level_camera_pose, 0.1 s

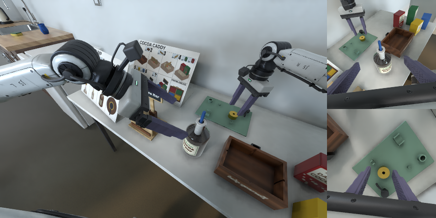R 352 404 419, -6 100 1, -10 -1 99, 62. L 38 264 243, 75 66 10, 14 0 -99, 128. Camera 491, 0 70 71, 100 0 0
R588601355494600501490499599062 L509566311575566510514500401128

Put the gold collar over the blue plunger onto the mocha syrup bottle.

R591608358500600500485500599062 L509566311575566510513500401128
